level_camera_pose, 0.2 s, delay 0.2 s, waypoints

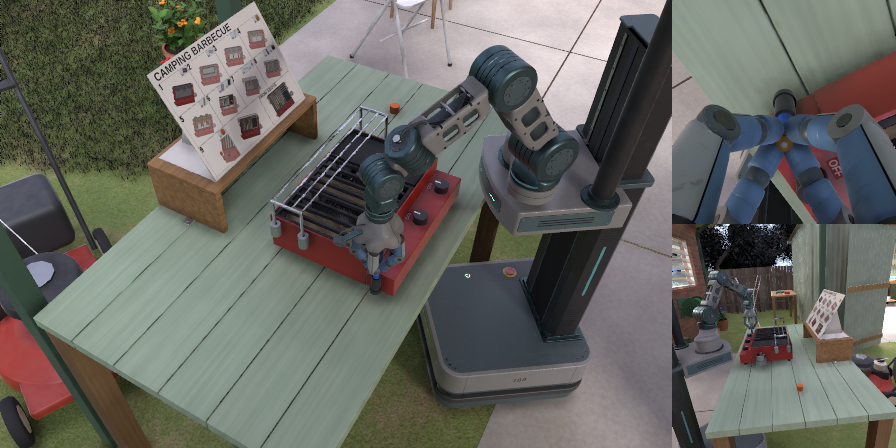R 81 1032 871, 0 100 1, 24 -1 97, 9, tips 0 -14 157, 14 0 157, 0 14 157, -14 0 157. Base. Camera 1167, -1 72 69, 100 1 0
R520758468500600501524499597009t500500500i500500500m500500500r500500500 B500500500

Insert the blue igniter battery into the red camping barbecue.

R520760468500600501523499597000t500507497i488500494m500488494r512500494 B500500499
